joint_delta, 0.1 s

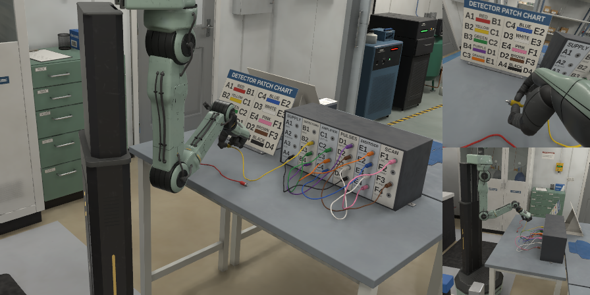R joints -41 -6 124 5 -75 31, 398 347 80, -13 39 -91, 95 31 0, 1, tips 23 41 129, 25 67 131, 8 54 76, -14 51 68. Torso joints 708. Base. Camera -266 -1411 831, 32 87 -37, 95 -32 4

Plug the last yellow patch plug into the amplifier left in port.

R528536518443446564499t500508496i501491495m500500500r500500500 B500500500
